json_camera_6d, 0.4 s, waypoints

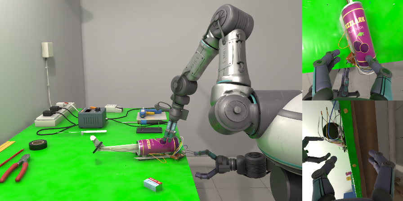R 149 204 876, -96 6 29, 9 99 12, 58, tips 0 -35 96, 8 34 97, -8 34 97. L 56 112 883, -26 92 29, 18 -25 95, 46, tips 0 30 96, 8 -28 97, -8 -28 97. Camera 370, -1 -98 -20
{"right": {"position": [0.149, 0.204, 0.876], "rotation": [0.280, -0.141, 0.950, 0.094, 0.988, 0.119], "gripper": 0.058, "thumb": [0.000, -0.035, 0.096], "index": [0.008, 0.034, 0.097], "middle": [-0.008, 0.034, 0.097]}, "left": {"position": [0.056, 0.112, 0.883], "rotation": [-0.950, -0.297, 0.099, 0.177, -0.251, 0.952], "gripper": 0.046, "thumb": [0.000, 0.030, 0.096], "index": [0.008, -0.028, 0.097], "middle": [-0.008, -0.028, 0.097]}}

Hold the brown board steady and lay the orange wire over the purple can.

{"right": {"position": [0.149, 0.203, 0.876], "rotation": [0.277, -0.156, 0.948, 0.097, 0.986, 0.134], "gripper": 0.058, "thumb": [0.000, -0.035, 0.096], "index": [0.008, 0.035, 0.097], "middle": [-0.008, 0.035, 0.097]}, "left": {"position": [0.031, 0.142, 0.853], "rotation": [-0.856, -0.295, 0.424, 0.487, -0.188, 0.853], "gripper": 0.024, "thumb": [0.000, 0.020, 0.096], "index": [0.008, -0.016, 0.097], "middle": [-0.008, -0.016, 0.097]}}
